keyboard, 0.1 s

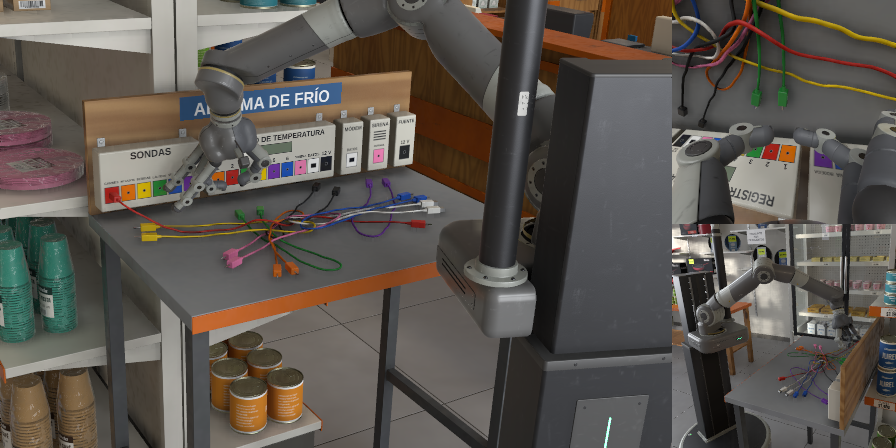R -187 616 1781, 2 91 41, -92 18 -34, 22, tips 0 -24 158, 30 122 159, 0 22 160, -30 124 158. Camera 687, 2 36 93, 100 -4 0

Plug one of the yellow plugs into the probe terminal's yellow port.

> d1 f9 w1
